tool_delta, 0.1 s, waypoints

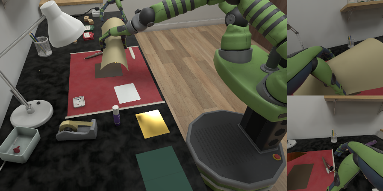R -180 469 1247, -8 87 -49, -99 0 15, 118, tips 15 -28 141, 23 110 144, 6 110 144. L -149 509 998, -28 89 37, 95 20 22, 94, tips 15 15 145, 23 -92 144, 6 -95 144. Camera 661, 0 65 76, 100 0 0

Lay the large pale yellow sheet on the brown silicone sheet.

R501500500500500500500t500500500i500500500m500500500 L475518588499500500498t500498500i500501500m500499500
